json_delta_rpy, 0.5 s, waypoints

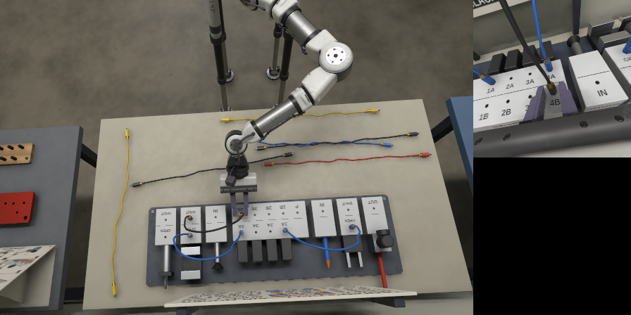R 905 -91 73, 82 0 -57, -1 -100 0, 24. Base. Camera 1089 -66 1110, -33 -3 -94, 5 100 -4

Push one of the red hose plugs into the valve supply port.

{"arm": {"position": {"x": -108.5, "y": 17.5, "z": 55.1}, "rotation": {"roll": -0.2, "pitch": 18.1, "yaw": 18.5}}, "base": {"forward": -0.1, "left": 0.0, "turn_left": 0.0}}
